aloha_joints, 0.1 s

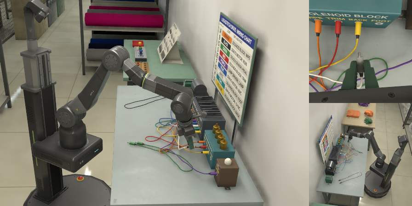R joints -7 44 58 10 64 -36, 716 57 93, 22 19 -96, 65 -76 0, 12. Torso joints 296. Base. Camera 1137 -1179 921, -40 81 -43, 88 47 5
[-0.130, 0.765, 1.009, 0.181, 1.124, -0.636, 0.11, 0.296, 0.000, 0.000, 0.000]

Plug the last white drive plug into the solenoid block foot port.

[-0.117, 0.860, 0.889, 0.156, 1.125, -0.525, 0.00, 0.296, 0.000, 0.000, 0.000]
